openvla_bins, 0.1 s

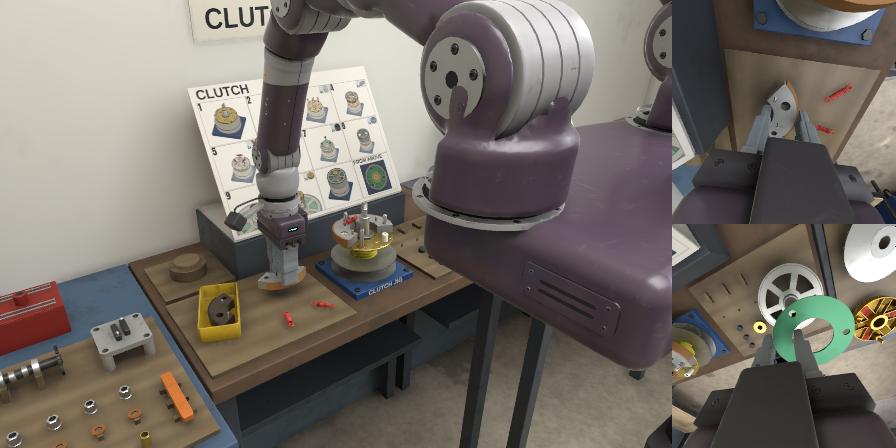R 282 -101 1053, 1 90 44, 93 -18 33, 29. L -95 87 905, 0 89 45, 53 38 -76, 37. Base. Camera 532, -1 -90 -44

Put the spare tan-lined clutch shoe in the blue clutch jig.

128 128 128 128 128 128 0 131 114 122 128 126 127 73 128 128 128
